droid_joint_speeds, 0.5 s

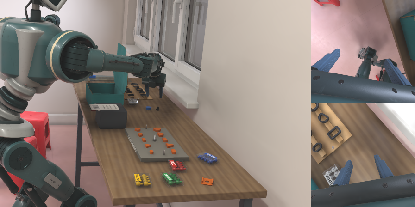R joints 81 6 -86 45 78 -60 8, 679 -19 55, 37 24 -90, 53 -84 0, 55. L joints 89 83 -74 135 -80 101 -108, 299 312 165, -1 0 -100, 32 -95 -1, 110. Torso joints 267. Base. Camera -837 -1456 584, 70 66 -27, 70 -71 9

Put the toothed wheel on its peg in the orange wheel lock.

[0.09, 0.15, -0.18, 0.29, -0.04, -0.19, 0.75, 0.59, 0.00, 0.00, 0.00, 0.00, 0.00, 0.00, 0.00, 0.00, -0.002, 0.000, 0.000, 0.000]
